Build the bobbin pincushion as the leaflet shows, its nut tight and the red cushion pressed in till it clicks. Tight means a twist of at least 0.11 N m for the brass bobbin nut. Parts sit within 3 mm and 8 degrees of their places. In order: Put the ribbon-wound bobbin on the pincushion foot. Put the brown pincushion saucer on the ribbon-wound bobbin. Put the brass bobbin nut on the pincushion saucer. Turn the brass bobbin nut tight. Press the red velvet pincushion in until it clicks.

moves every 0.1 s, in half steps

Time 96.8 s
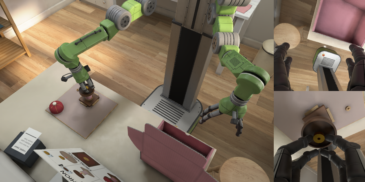C551 R435716437519598510452500588026t518479647i518520646m482510643r482490643e477646485 L583692365486599493406489531126t518574647i518426647m482426647r482574647e595651443

R494498510500398500500t500498500i500502500m500511503r500489503e508522485 Le499498498
R491500509500390500500i500501500m500508502r500492502
R488500508500388500500m500505501r500495501
R489496505501388502500m500503501r500497501
R490498502501388502500
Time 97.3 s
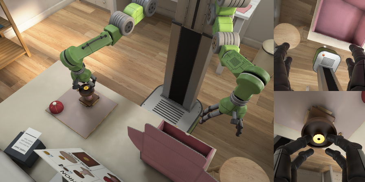C551 R432716439501598522400500505030t518477647i518523646m482522646r482478646e482653484 L583692365486599493406489531126t518574647i518426647m482426647r482574647e595651443

R489500501500388500500
R488500499500388500500m500501500
R489498496500388500500
R492500493500388500500
R495500489500388500500
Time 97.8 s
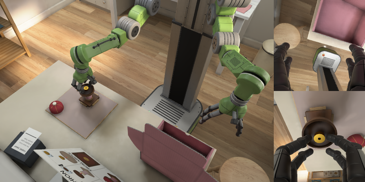C551 R428716437482598511446500416030t518477647i518523646m482523647r482477647e488664489 L583692365486599493406489531126t518574647i518426647m482426647r482574647e595651443

R498500490500388500500
R498498490500388500500
R502500490500388500500
R504500489500386500500
R506498490500388500500
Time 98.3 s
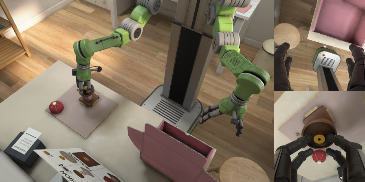C551 R428716433481598490547500411030t518477647i518523646m482523647r482477647e491670496 L583692365486599493406489531126t518574647i518426647m482426647r482574647e595651443

R509498491500388500500
R511498495498388501500
R512498497498388501500
R513500498500388500500
R512498503500388500500
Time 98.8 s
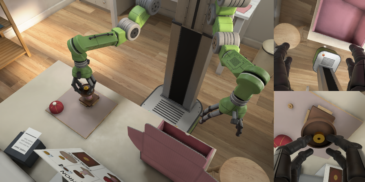C551 R432716431499598478600500496030t518477647i518523646m482523646r482477647e487670497 L583692365486599493406489531126t518574647i518426647m482426647r482574647e595651443

R513498505500386500500
R514498507500388500500
R511498510500392500500
R507498510500412500500
R506498508500436500500
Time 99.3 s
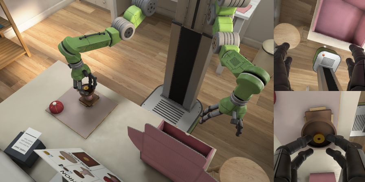C551 R435716433518598487558500581030t518477647i518523646m482523646r482477647e481666492 L583692365486599493406489531126t518574647i518426647m482426647r482574647e595651443

R504498505500466500500
hold
hold
hold
R501498502500502500500t501506500i500495500m500495500r500506500
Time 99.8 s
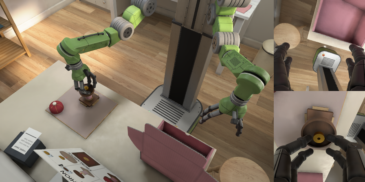C551 R435716433520598490545500589030t518477647i518523646m482523646r482478647e480665491 L583692365486599493406489531126t518574647i518426647m482426647r482574647e595651443

R501498502500504500500t501512500i500489500m500489500r500511500
R501500502500504500500t500503499i500496499m500496499r500504499
R501500502500504500500t500506497i500491496m500491496r500509496
R501500502500504500500t500511494i500483492m500486493r500514493
R501498502500504500500t500514494i500481492m500484493r500516493
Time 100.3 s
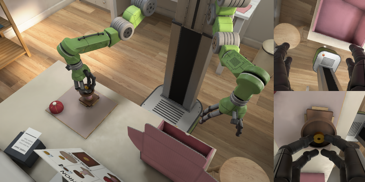C551 R435716433519598490548500588018t518482646i518517645m482510643r482491643e480665491 L583692365486599493406489531126t518574647i518426647m482426647r482574647e595651443

R501498502500504500500t500515494i500480492m500488495r500512495
R500498500498508501500m500491497
R499498498498530501500
R496498497500558500500
R494498496500584500500
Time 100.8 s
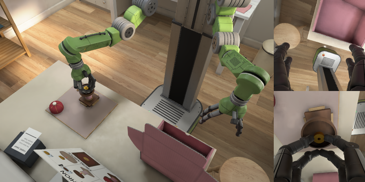C551 R434716432515598484573500568017t518483646i518517645m482506642r482494642e481666493 L583692365486599493406489531126t518574647i518426647m482426647r482574647e595651443

R491498495500600500500
R490500498500608500500
R489500501500612500500
R488498503500612500500
R489498505500610500500
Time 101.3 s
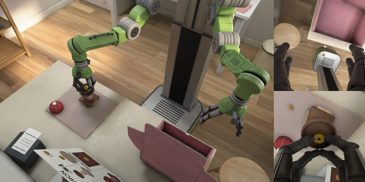C551 R431716431494598479596500473017t518483646i518517645m482506642r482494642e488669497 L583692365486599493406489531126t518574647i518426647m482426647r482574647e595651443

R490500507500610500500
R491500509500612500500
R492500511500612500500
R495498513500610500500e502492486
R498498514500610500500e497490479
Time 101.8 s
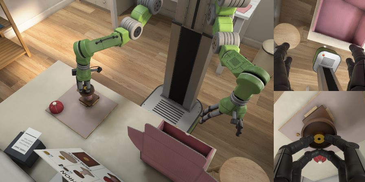C551 R428717434479598494525500403017t518483646i518517645m482506642r482494642e491668495 L583692365486599493406489531126t518574647i518426647m482426647r482574647e595651443

R501500515500612500500
R502498514500612500500
R505498515500612500500
R509498514500612500500
R510498511500610500500
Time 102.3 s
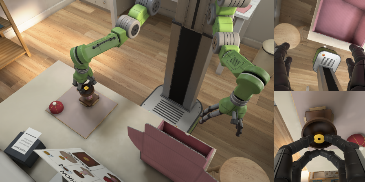C551 R429717438485598515429500430017t518483646i518517645m482506642r482494642e488661489 L583692365486599493406489531126t518574647i518426647m482426647r482574647e595651443

R511498510500610500500
R514498507500612500500
R515498504500612500500e471464481
R514498502500612500500
R513498500498612501500
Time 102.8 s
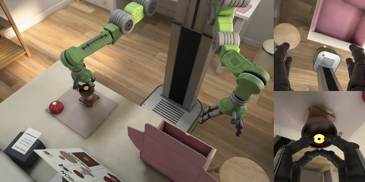C551 R433717439506598521404500527017t518483646i518517645m482506642r482494642e481650483 L583692365486599493406489531126t518574647i518426647m482426647r482574647e595651443

R512498497498610501500e478476500
R513498494500610500500e482490504
R510498493500608500500e486500509
R506498493500588500500e492502511
R505498496499564498500e495498509
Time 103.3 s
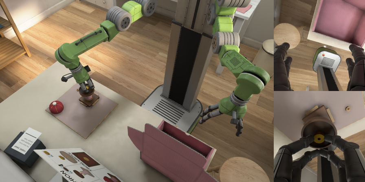C551 R436717436520598508463500593017t518483646i518517646m482506642r482494642e478647485 L583692365486599493406489531126t518574647i518426647m482426647r482574647e595651443

R504498498498534501500
hold
R501498502500502500500
hold
hold
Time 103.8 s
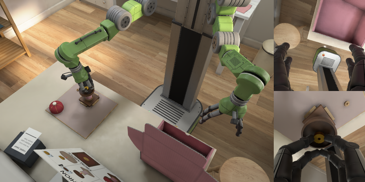C551 R436717436521598506473500596017t518483646i518517646m482506642r482494642e477647486 L583692365486599493406489531126t518574647i518426647m482426647r482574647e595651443

R501498502500496500500t500510496i499485494m500494497r500507497
R502498504500494500500t500504499i500495498m500498499r500502499
R502498504500494500500t500499500i500501500m500501500r500499500
R502498504500490500500t500499500i500501500m500501500r500499500
R500498504500470500500t500498500i500501500m500502500r500498500
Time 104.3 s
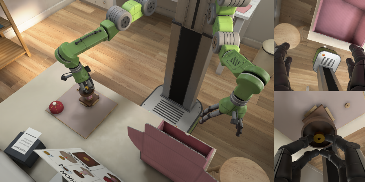C551 R436717436521598508465500593022t518481646i518519646m482507643r482493643e477647486 L583692365486599493406489531126t518574647i518426647m482426647r482574647e595651443

R497500508498444501500t500498500i500502500m500502500r500498500
R496500511498416501500t500497500i500503500m500503500r500497500
R494498510500398500500i500503500
R491496509500390500500i500501500m500507502r500493502
R488498508500388500500i500501500m500509503r500491503e519538498 Le499498498
